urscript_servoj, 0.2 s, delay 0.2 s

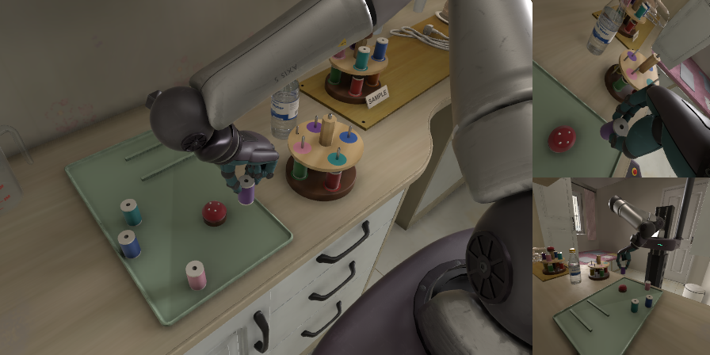R joints 36 72 67 114 82 -95 -24, 461 -12 125, 0 0 -100, 17 -99 0, 20, tips 15 29 124, 24 62 125, 6 65 125, -9 41 57, -21 39 53. Torso joints 754. Base. Camera 80 247 613, 54 -43 -72, -61 -79 2
servoj([0.6325, 1.2585, 1.1649, 1.9887, 1.4253, -1.6660, -0.4250])
rq_move(203)
set_thumb([0.015, 0.029, 0.124])
set_index([0.024, 0.062, 0.125])
set_middle([0.006, 0.065, 0.125])
set_ring([-0.009, 0.041, 0.057])
set_little([-0.021, 0.039, 0.053])
set_torso([0.754])
set_base([0.000, 0.000, 0.0000])

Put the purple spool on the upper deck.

servoj([0.9086, 1.1301, 1.2288, 1.9496, 1.4181, -1.5745, -0.7406])
rq_move(242)
set_thumb([0.016, 0.041, 0.121])
set_index([0.023, 0.055, 0.123])
set_middle([0.006, 0.059, 0.123])
set_ring([-0.010, 0.042, 0.056])
set_little([-0.021, 0.040, 0.052])
set_base([0.000, 0.000, 0.0001])
